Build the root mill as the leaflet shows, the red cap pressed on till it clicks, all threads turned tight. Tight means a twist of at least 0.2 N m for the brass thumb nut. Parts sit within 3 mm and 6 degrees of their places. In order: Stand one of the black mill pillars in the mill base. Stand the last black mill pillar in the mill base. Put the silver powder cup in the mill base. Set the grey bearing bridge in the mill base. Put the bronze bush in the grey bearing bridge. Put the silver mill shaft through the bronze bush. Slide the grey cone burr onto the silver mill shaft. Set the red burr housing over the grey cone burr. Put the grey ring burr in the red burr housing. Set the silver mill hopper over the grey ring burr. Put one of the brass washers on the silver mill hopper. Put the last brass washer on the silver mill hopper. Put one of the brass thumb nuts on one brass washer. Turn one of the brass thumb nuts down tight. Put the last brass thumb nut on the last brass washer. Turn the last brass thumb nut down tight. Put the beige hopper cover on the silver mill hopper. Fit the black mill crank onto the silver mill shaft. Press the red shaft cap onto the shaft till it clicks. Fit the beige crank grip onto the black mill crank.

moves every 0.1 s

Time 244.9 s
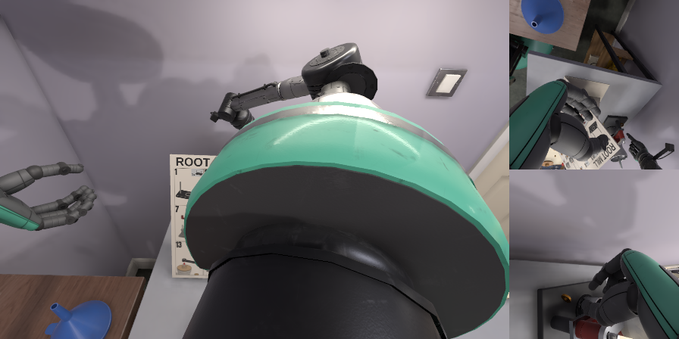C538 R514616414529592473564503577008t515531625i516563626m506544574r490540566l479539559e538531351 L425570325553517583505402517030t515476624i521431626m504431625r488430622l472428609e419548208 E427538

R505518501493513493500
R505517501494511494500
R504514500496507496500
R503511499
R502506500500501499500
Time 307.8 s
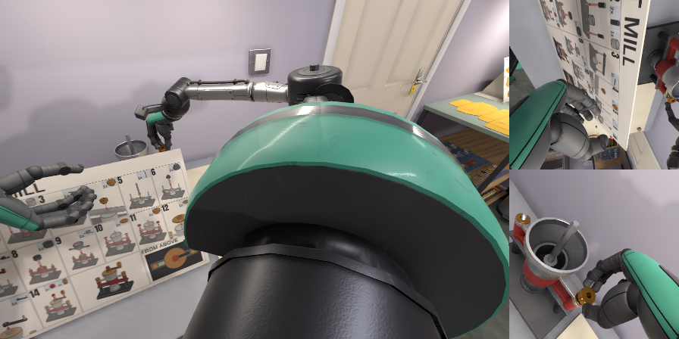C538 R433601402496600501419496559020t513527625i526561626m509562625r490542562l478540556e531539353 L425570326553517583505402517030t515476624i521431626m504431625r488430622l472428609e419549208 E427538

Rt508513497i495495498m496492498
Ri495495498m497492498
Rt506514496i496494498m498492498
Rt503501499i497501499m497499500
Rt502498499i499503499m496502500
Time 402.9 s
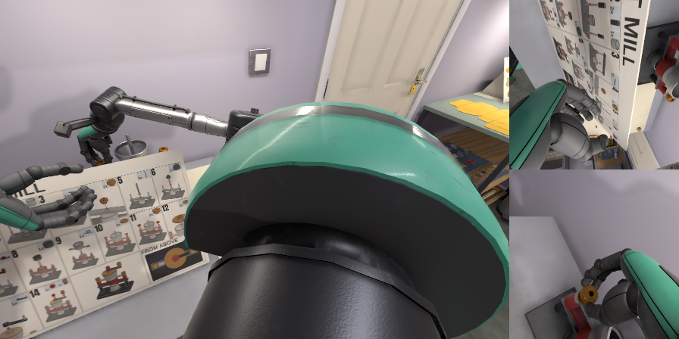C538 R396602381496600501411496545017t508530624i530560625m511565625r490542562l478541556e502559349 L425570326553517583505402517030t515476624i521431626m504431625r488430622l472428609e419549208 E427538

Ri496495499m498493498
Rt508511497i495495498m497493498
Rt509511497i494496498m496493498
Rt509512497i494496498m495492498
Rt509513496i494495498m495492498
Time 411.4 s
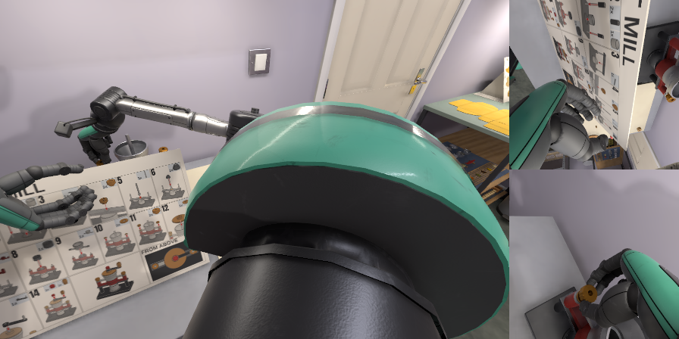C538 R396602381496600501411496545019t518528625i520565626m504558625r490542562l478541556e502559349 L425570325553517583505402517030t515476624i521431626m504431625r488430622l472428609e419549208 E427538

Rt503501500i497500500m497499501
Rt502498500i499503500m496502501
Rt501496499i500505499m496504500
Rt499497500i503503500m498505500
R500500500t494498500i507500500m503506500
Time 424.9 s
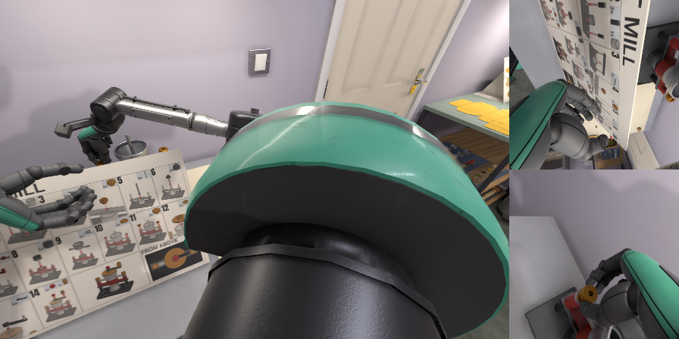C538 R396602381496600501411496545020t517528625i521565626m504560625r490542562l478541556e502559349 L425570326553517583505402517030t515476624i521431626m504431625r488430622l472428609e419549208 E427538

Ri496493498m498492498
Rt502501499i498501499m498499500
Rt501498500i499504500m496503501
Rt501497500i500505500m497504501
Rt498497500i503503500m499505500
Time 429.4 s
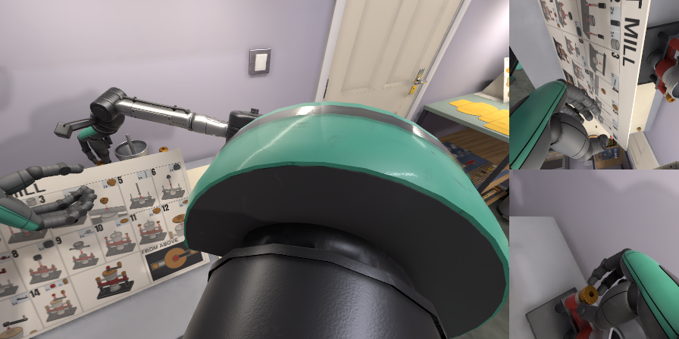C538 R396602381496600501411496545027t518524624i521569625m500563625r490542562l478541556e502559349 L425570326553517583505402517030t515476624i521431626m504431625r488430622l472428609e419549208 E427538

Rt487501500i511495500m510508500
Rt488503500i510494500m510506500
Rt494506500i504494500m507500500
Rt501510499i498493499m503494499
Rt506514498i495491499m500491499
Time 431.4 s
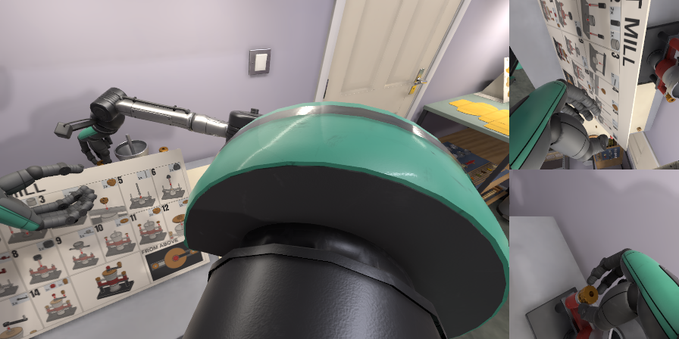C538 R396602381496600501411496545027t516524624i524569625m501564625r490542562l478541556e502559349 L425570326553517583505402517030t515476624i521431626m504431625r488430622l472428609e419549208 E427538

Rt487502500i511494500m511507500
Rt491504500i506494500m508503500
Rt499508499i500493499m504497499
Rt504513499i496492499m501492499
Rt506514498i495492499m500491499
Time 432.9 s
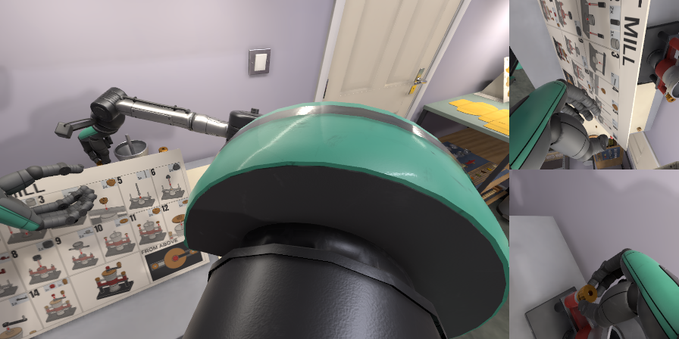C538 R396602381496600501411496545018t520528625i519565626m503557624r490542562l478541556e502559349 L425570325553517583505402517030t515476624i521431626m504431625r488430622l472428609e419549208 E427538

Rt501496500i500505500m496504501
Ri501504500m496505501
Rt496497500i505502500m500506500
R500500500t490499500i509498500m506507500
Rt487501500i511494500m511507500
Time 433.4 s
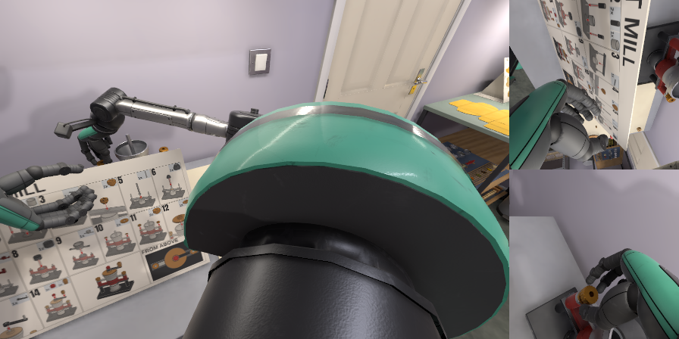C538 R396602381496600501411496545028t513524625i526568626m503566625r490542562l478541556e502559349 L425570326553517583505402517030t515476624i521431626m504431625r488430622l472428609e419549208 E427538

Rt489504500i509493500m510504500
Rt496507499i503493499m506499499
Rt502511498i497492498m502494498
Rt506514497i495492498m500491498
Rt508511499i495494499m499492499
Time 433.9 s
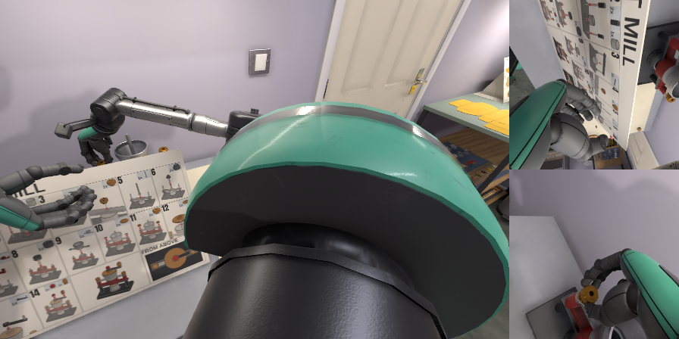C538 R396602381496600501411496545017t507530624i530560625m512565625r490542562l478541556e502559349 L425570326553517583505402517030t515476624i521431626m504431625r488430622l472428609e419549208 E427538

Ri496495499
Rt508511498i496495498m497493498
Rt509511497i495495498m496493498
Rt509512497i494496498m495492498
Rt510512496i494495498m495491498
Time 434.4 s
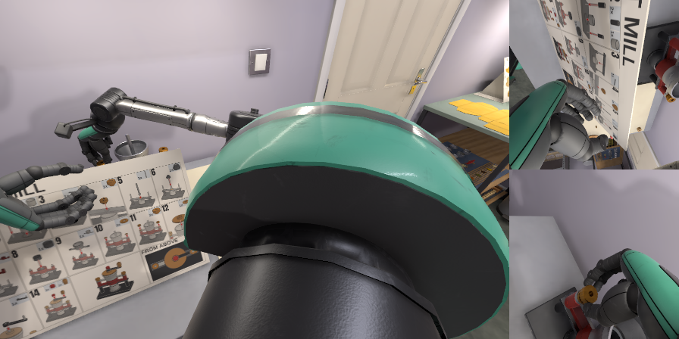C538 R396602381496600501411496545019t512528625i525563626m507562625r490542562l478541556e502559349 L425570326553517583505402517030t515476624i521431626m504431625r488430622l472428609e419549208 E427538

Rt509513496i494495498
Rt508514496i495494498m497491498
Ri496493498
Rt502501500i498501500m497499500
Rt501498500i499504500m496502500
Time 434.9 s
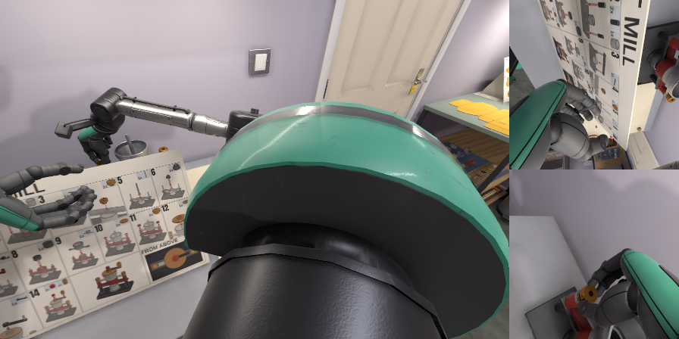C538 R396602381496600501411496545020t520527625i519566626m502558625r490542562l478541556e502559349 L425570325553517583505402517030t515476624i521431626m504431625r488430622l472428609e419549208 E427538

Rt501497499i500505499m496504500
Rt498497499i503503499m499505500
Rt493498500i508499500m504507500
Rt488500500i511495500m509507500
Rt487502500i511493500m511506500
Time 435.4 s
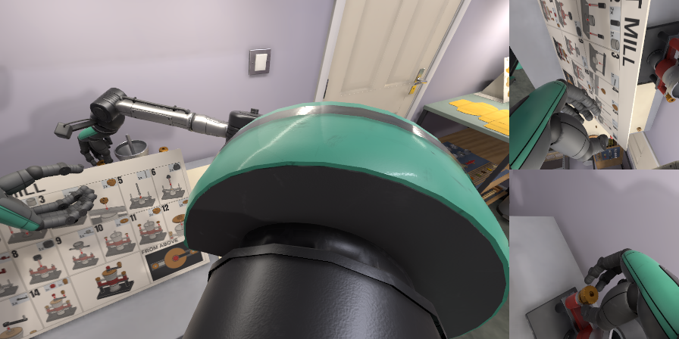C538 R396602381496600501411496545028t511524625i529566625m506568625r490542562l478541556e502559349 L425570326553517583505402517030t515476624i521431626m504431625r488430622l472428609e419549208 E427538

Rt493505500i505494500m508502500
Rt500510499i499493499m504496499
Rt505514498i495492498m500491498
Rt506514497i495492498m499491498
Rt508511498i496495499m498493498
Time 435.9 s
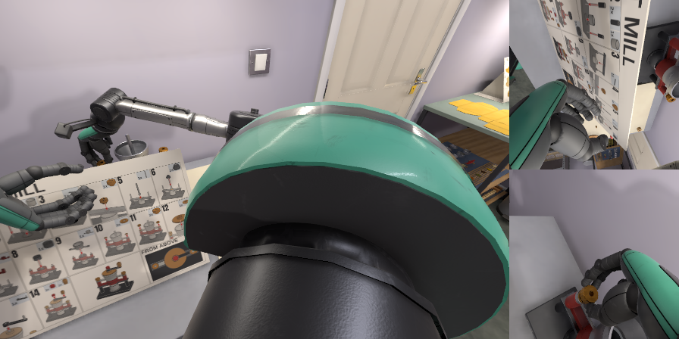C538 R396602381496600501411496545017t507530624i529560625m512565625r490542562l478541556e502559349 L425570326553517583505402517030t515476624i521431626m504431625r488430622l472428609e419549208 E427538

Ri496495499m498493498
Rt509511497i495496498m497493498
Rt509512497i495496498m496492498
Rt509512496i494496498m495492498
Rt509513496i494495498m495492498
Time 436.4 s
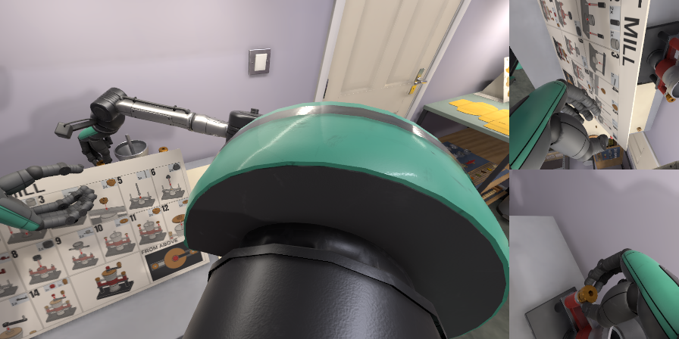C538 R396602381496600501411496545019t514528625i524564626m507561625r490542562l478541556e502559349 L425570325553517583505402517030t515476624i521431626m504431625r488430622l472428609e419549208 E427538

Rt508514496i494494498m496492498
Ri496494498m498492498
Rt505514496i497493498
Rt502499500i499503500m497502501
Rt502496500i500505500m496504501
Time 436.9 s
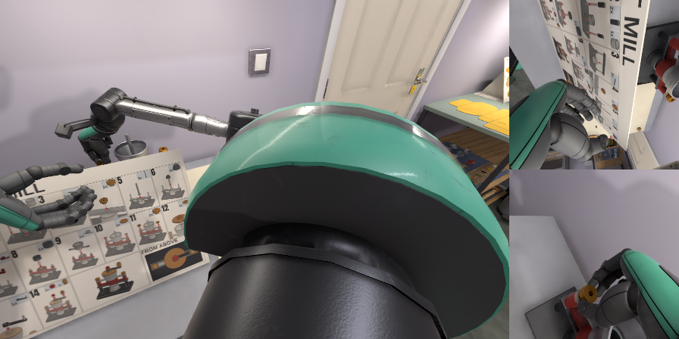C538 R396602381496600501411496545021t520527625i518567625m502558625r490542562l478541556e502559349 L425570325553517583505402517030t515476624i521431626m504431625r488430622l472428609e419549208 E427538

Rt500496500i502504500m496505501
Rt495497500i506501500m501506500
Rt489500500i510497500m507507500
Rt486502500i511494500m511507500
Rt490504500i508494500m509504500
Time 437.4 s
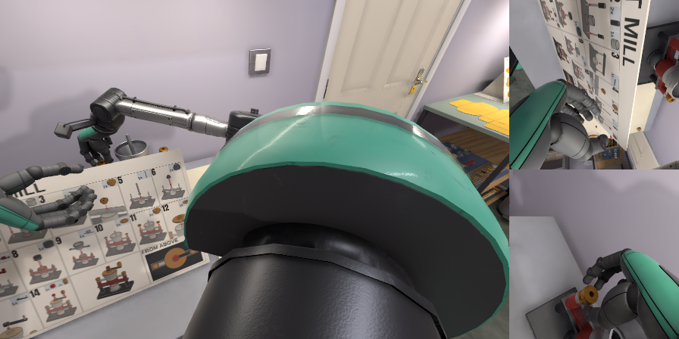C538 R396602381496600501411496545027t508525625i530565626m508569625r490542562l478541556e502559349 L425570325553517583505402517030t515476624i521431626m504431625r488430622l472428609e419549208 E427538

Rt497507499i502494499m505498499
Rt504512498i497492499m502493499
Rt506514497i494491498m500491498
Rt508511498i495494499m499492498
Ri496495499m498493498
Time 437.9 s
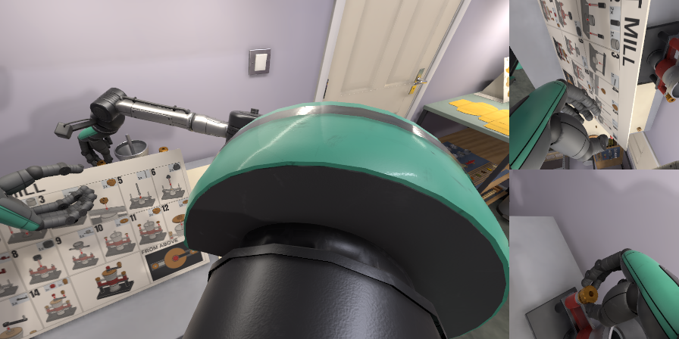C538 R396602381496600501411496545018t508530624i529560626m512564625r490542562l478541556e502559349 L425570326553517583505402517030t515476624i521431626m504431625r488430622l472428609e419549208 E427538

Rt509511498i496495498m497493498
Rt509511497i495495498m496493498
Rt509512497i494496498m495492498
Rt509513496i494495498m495491498
Rt508513496i494495498m496491498
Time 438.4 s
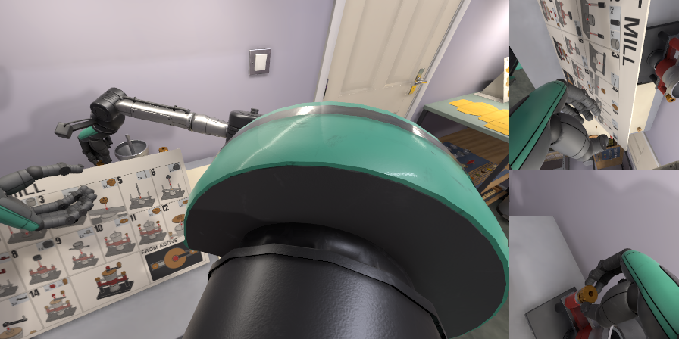C538 R396602381496600501411496545020t516528625i523564626m505561625r490542562l478541556e502559349 L425570326553517583505402517030t515476624i521431626m504431625r488430622l472428609e419549208 E427538

Rt507514496i495494498
Ri496493498m499492498
Rt502500500i498501500m497500501
Rt501497500i500504500m496503501
Rt501497500i501505500m496504500
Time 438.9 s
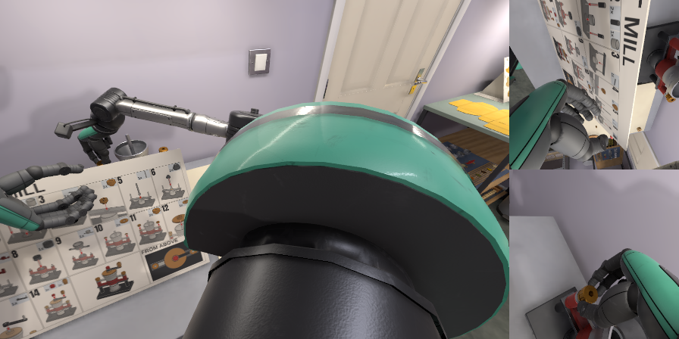C538 R396602381496600501411496545023t521526625i519568626m500560626r490542562l478541556e502559349 L425570326553517583505402517030t515476624i521431626m504431625r488430622l472428609e419549208 E427538

R500500500t497497500i504503500m499505500
Rt491499500i508499500m505507500
Rt487501500i511495500m510507500
Rt488503500i510493500m511506500
Rt494506499i504493499m507500499
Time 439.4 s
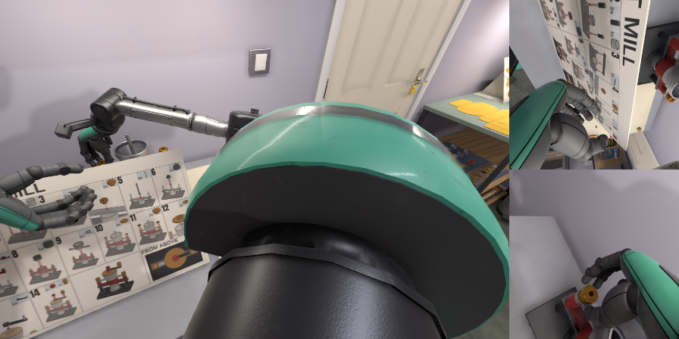C538 R396602381496600501411496545026t507526625i532564626m510569625r490542562l478541556e502559349 L425570326553517583505402517030t515476624i521431626m504431625r488430622l472428609e419549208 E427538

Rt501510499i498492499m503495499
Rt505514497i495491498m500491498
Rt508511498i495494499m498491498
Rt508510498
Rt509510498i496495498
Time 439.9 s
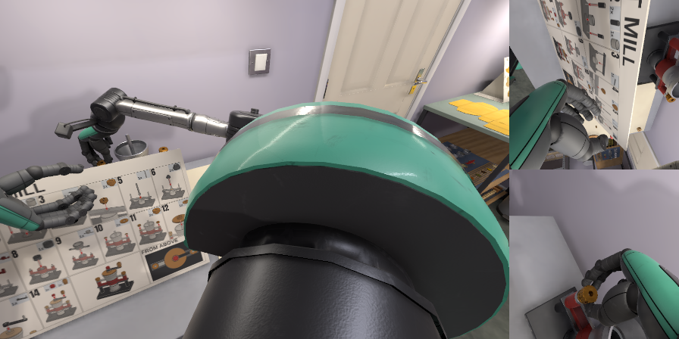C538 R396602381496600501411496545017t509530625i529561626m511564625r490542562l478541556e502559349 L425570325553517583505402517030t515476624i521431626m504431625r488430622l472428609e419549208 E427538

Ri495495498m497493498
Rt509511497i494495498m496493498
Rt509512496i494495498m495492498
Rt509513496i494495498m496492498
Ri495494497m497492498
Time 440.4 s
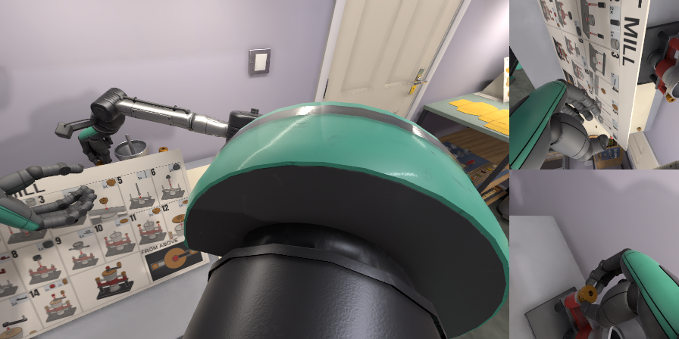C538 R396602381496600501411496545019t516528625i522565626m505560625r490542562l478541556e502559349 L425570325553517583505402517030t515476624i521431626m504431625r488430622l472428609e419549208 E427538

Rt506514496i496494498m498492498
Rt503501500i497500500m497499501
Rt502498500i499503500m496502501
Rt502496500i500504500m496504501
Rt500497500i503503500m498504500
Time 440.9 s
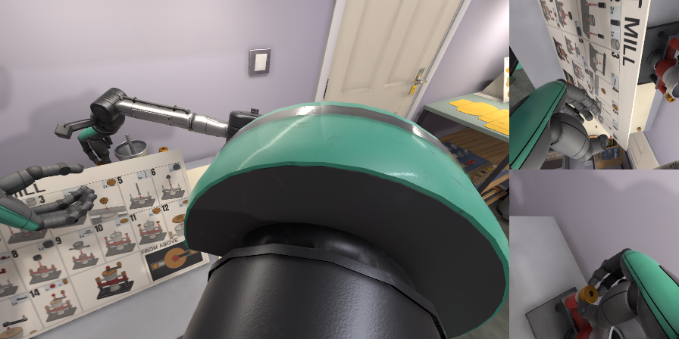C538 R396602381496600501411496545025t520525625i519569626m499561626r490542562l478541556e502559349 L425570326553517583505402517030t515476624i521431626m504431625r488430622l472428609e419549208 E427538

R500500500t494498500i507500500m503506500
Rt488500500i511496500m508507500
Rt487502500i511494500m511507500
Rt492504499i506494499m508503499
Rt499509499i500493499m504497499
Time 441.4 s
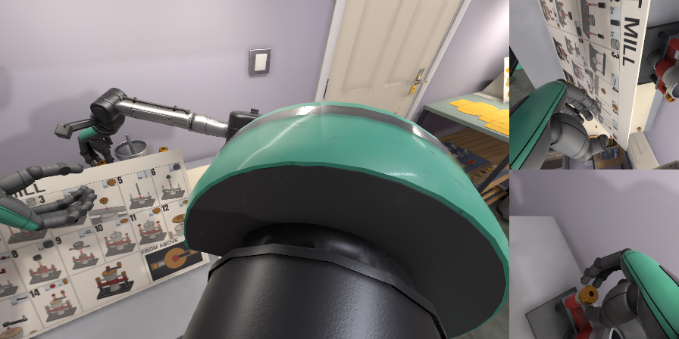C538 R396603381496600501411496545024t506527624i532563625m511569625r490542562l478541556e502559349 L425570326553517583505402517030t515476624i521431626m504431625r488430622l472428609e419549208 E427538

Rt504513498i496492498m501492498
Rt506514498i495492499m500491499
Rt508511498i496494499m499492498
Ri496495499m498493498
Rt508511498i495495498m497493498
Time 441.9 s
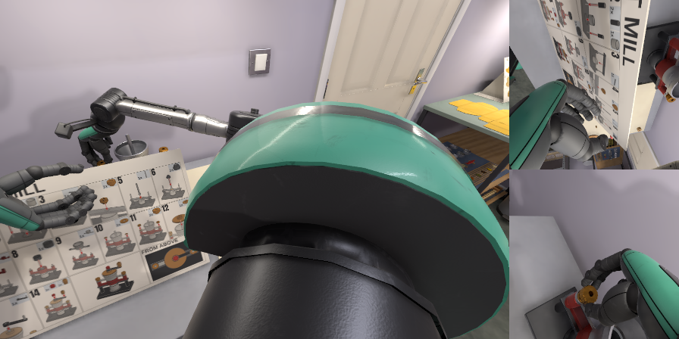C538 R396602381496600501411496545018t509530625i529561626m512564625r490542562l478541556e502559349 L425570326553517583505402517030t515476624i521431626m504431625r488430622l472428609e419549208 E427538

Rt509511497i494496498m495492498
Rt509512497i494496498m495492498
Rt509513496i494495498m495491498
Rt508513496i494494498m497491498
Rt506514496i495494498m498492498
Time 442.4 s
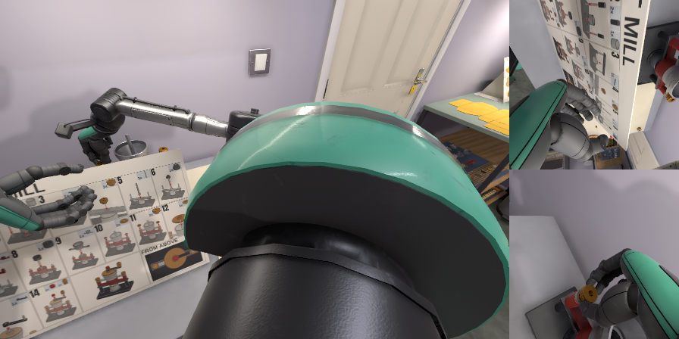C538 R396602381496600501411496545019t518528625i521565626m504559625r490542562l478541556e502559349 L425570326553517583505402517030t515476624i521431626m504431625r488430622l472428609e419549208 E427538

Rt505514496i496493498m499492498
Rt501500499i498502499m497501500
Rt501497499i500505499m496503500
Rt500497500i502504500m496505501
Rt496497500i505502500m500506500
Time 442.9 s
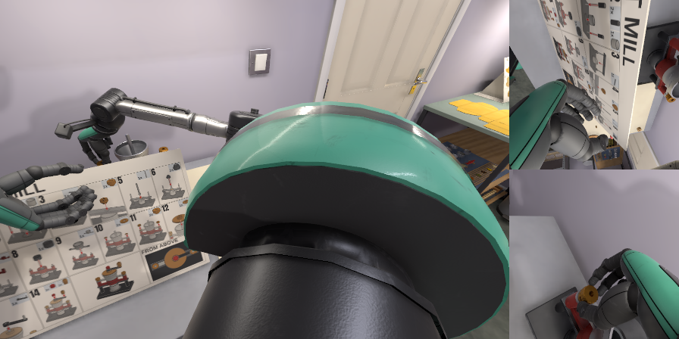C538 R396603381496600501411496545026t521525624i520569625m499562625r490542562l478541556e502559349 L425570326553517583505402517030t515476624i521431626m504431625r488430622l472428609e419549208 E427538

Rt490499500i509498500m506507500
Rt486501500i511494500m510507500
Rt489504500i509493500m510504500
Rt496507500i503493500m506499500
Rt502511499i497493499m502494499
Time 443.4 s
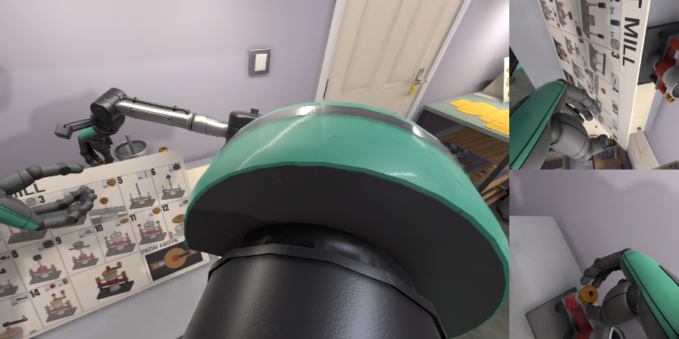C538 R396603381496600501411496545020t506529625i532561625m511568625r490542562l478541556e502559349 L425570326553517583505402517030t515476624i521431626m504431625r488430622l472428609e419549208 E427538

Rt506514497i495492498m500491498
Rt508511498i496494499m499492498
Rt508510498i496495499
Rt508510498i495495499m497493498
Rt509511497i495495498m496493498
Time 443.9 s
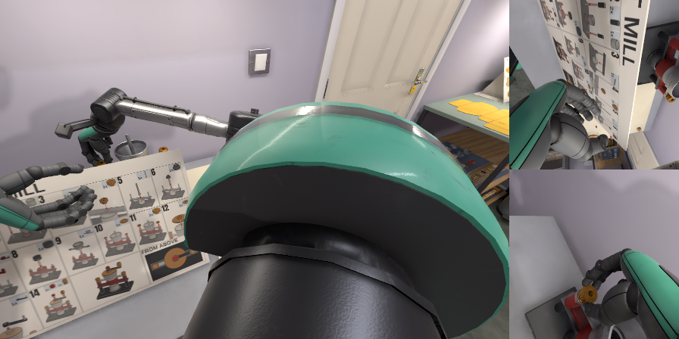C538 R396603381496600501411496545018t509530625i528561626m510563625r490542562l478541556e502559349 L425570325553517583505402517030t515476624i521431626m504431625r488430622l472428609e419549208 E427538

Rt509511497i494495498m495492498
Rt509512497i494495498m496492498
Rt509513496i494495498m496492498
Ri495494498m497492498
Rt506514496i496494498m498492498
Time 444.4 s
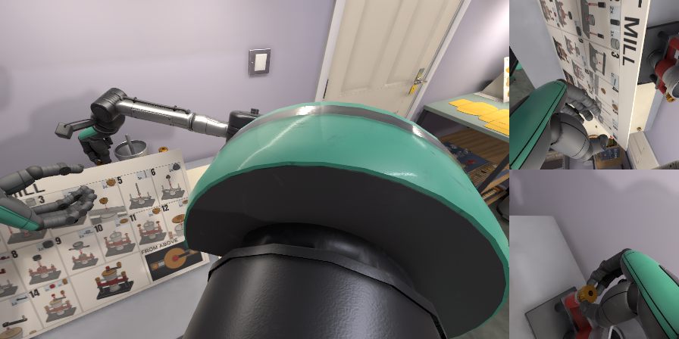C538 R396603381496600501411496545019t518528625i520565626m503558625r490542562l478541556e502559349 L425570325553517583505402517030t515476624i521431626m504431625r488430622l472428609e419549208 E427538

Rt503500499i498501499m498500500
Rt502497499i499504499m496503500
Rt502496500i500504500
Rt499497500i503503500m498505500
Rt493498500i508499500m504507500
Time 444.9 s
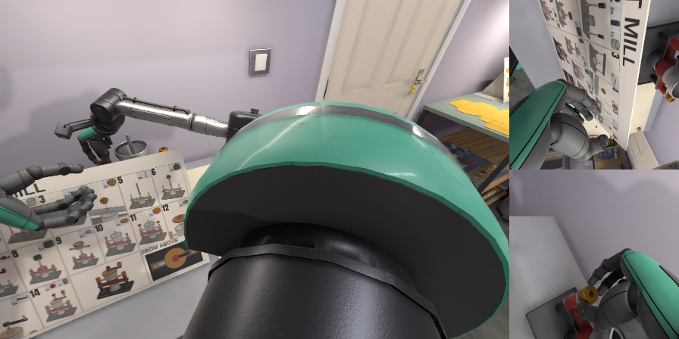C538 R396603381496600501411496545027t519524624i520569625m499563625r490542562l478541556e502559349 L425570326553517583505402517030t515476624i521431626m504431625r488430622l472428609e419549208 E427538

Rt487501500i511496500m509508500
Rt487503500i511494500m511506500
Rt493505500i506494500m508501500
Rt500509499i499493499m504495499
Rt505513498i495491498m500491498
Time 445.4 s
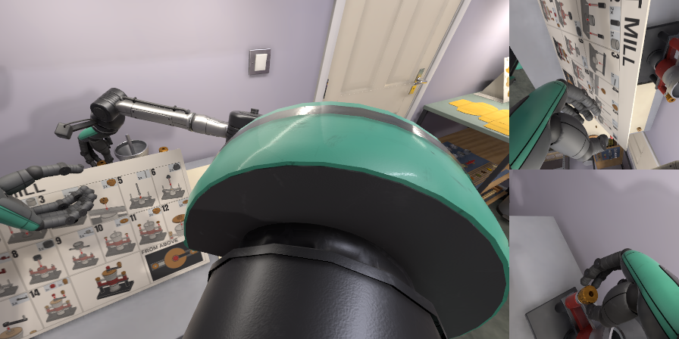C538 R396603381496600501411496545019t507530624i531560625m512566624r490542562l478541556e502559349 L425570326553517583505402517030t515476624i521431626m504431625r488430622l472428609e419549208 E427538

Rt506514498i495492499m499492499
Rt508511499i496494499m498493499
Rt508510498i496495498m498493498
Rt509511497i495496498m497492498
Rt509511497i494496498m496492498
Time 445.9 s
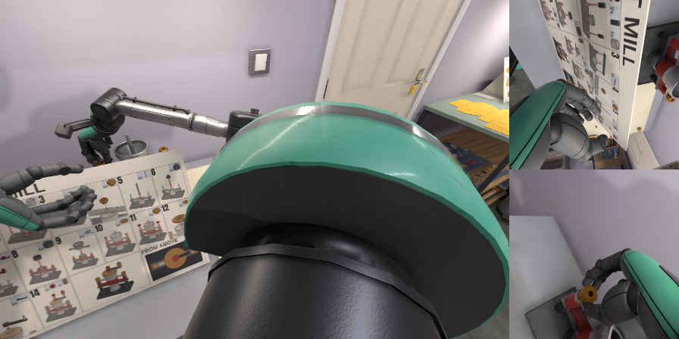C538 R396602381496600501411496545019t511529625i528562626m510563625r490542562l478541556e502559349 L425570326553517583505402517030t515476624i521431626m504431625r488430622l472428609e419549208 E427538

Rt509512496i494496498m495492498
Rt508513496i494495498m495492498
Rt507514496i494494498m496491498
Rt506514496
Ri497493498m499493498
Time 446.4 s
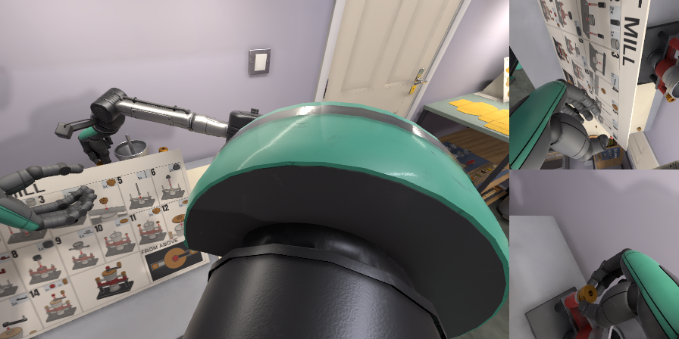C538 R396603381496600501411496545019t520528625i519565626m503558625r490542562l478541556e502559349 L425570325553517583505402517030t515476624i521431626m504431625r488430622l472428609e419549208 E427538

Rt502499500i499502500m497501501
Rt501496500i500505500m496504501
Rt499496500i502504500m496505501
Rt495498500i506501500m501507500
Rt489500500i510497500m507507500
